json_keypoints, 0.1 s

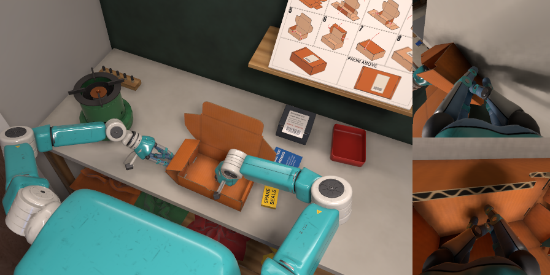R 466 -49 882, 26 23 -94, 70 63 35, 0, tips 0 21 112, 16 0 130, 0 24 130, -18 0 130. L 454 166 889, 18 -76 -63, -27 57 -77, 0, tips 0 -20 113, 17 0 131, 0 -23 130, -13 0 130. Base. Camera -138 -227 1945, 56 23 -80, 39 -92 1
{"right": {"points": [435.4, -76.2, 994.7, 459.5, -55.0, 878.6, 473.4, -42.4, 885.5], "thumb": [0.0, 20.8, 112.0], "index": [15.8, 0.0, 130.4], "middle": [0.0, 24.4, 130.2], "ring": [-17.7, 0.0, 130.5]}, "left": {"points": [432.7, 256.5, 963.8, 451.7, 171.3, 880.9, 457.1, 159.9, 896.3], "thumb": [0.0, -19.6, 112.7], "index": [17.5, 0.0, 130.7], "middle": [0.0, -23.3, 130.2], "ring": [-13.0, 0.0, 129.8]}, "base": [0.0, 0.0, 0.000]}

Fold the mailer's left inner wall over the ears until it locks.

{"right": {"points": [436.6, -76.1, 982.3, 458.8, -55.4, 865.7, 472.8, -42.8, 872.4], "thumb": [0.0, 22.9, 110.1], "index": [20.3, 0.0, 131.3], "middle": [0.0, 22.1, 129.8], "ring": [-17.5, 0.0, 130.6]}, "left": {"points": [434.5, 255.1, 963.9, 452.7, 169.2, 881.5, 458.1, 157.8, 897.0], "thumb": [0.0, -22.3, 110.6], "index": [17.4, 0.0, 130.7], "middle": [0.0, -19.3, 130.2], "ring": [-17.5, 0.0, 130.1]}, "base": [0.2, 0.0, 0.000]}
